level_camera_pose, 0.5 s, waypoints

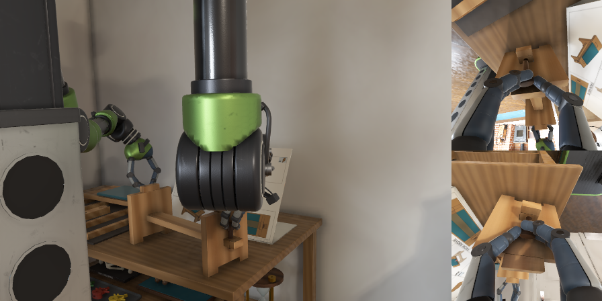R 12 309 915, -29 92 25, -45 10 -89, 9, tips 0 -17 145, 12 -1 143, -12 18 146. L -261 268 1174, 18 95 -25, 87 -4 49, 10, tips 0 19 145, 12 1 143, -12 -17 147. Base. Camera 1169, 0 14 99, 100 2 0
R503577479471592525455510411009t500500500i500500500m500500500 L435567544518595475587496549010t500500500i500500500m500500500 B500500500

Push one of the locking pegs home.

R503582478470592526455510411012t500498500i500502500m500502500 L435567544518595475587496549000t500495499i500501499m500509497
